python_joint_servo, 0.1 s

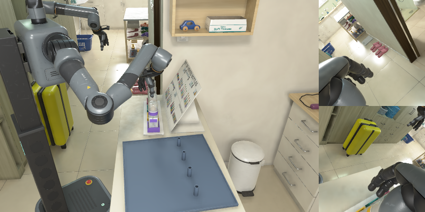R joints -3 61 11 126 101 -92 -54, 404 -294 1086, 0 -1 -100, 3 100 -1, 65, tips 16 5 123, 27 87 124, 6 87 124, -13 40 65. L joints 56 102 -61 109 -116 71 -98, 518 424 1118, 0 0 -100, -64 -77 0, 96, tips 17 13 122, 29 -106 123, 6 -107 125, -18 -107 121. Torso joints 785. Camera -177 -1183 1627, 51 69 -51, 81 -59 0
right.servo_j([-0.058, 1.065, 0.196, 2.204, 1.763, -1.606, -0.944])
right.gripper.move(0.065)
right.move_thumb(0.016, 0.005, 0.123)
right.move_index(0.027, 0.087, 0.124)
right.move_middle(0.006, 0.087, 0.124)
right.move_ring(-0.013, 0.040, 0.065)
left.servo_j([0.983, 1.777, -1.069, 1.910, -2.023, 1.237, -1.707])
left.gripper.move(0.096)
left.move_thumb(0.017, 0.013, 0.122)
left.move_index(0.029, -0.106, 0.123)
left.move_middle(0.006, -0.107, 0.125)
left.move_ring(-0.018, -0.107, 0.121)
torso.move(0.785)

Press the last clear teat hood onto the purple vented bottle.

right.servo_j([-0.095, 1.074, 0.275, 2.262, 1.816, -1.633, -0.898])
right.move_thumb(0.016, 0.006, 0.123)
right.move_index(0.027, 0.088, 0.124)
right.move_ring(-0.013, 0.040, 0.067)
left.servo_j([0.984, 1.773, -1.070, 1.907, -2.025, 1.239, -1.707])
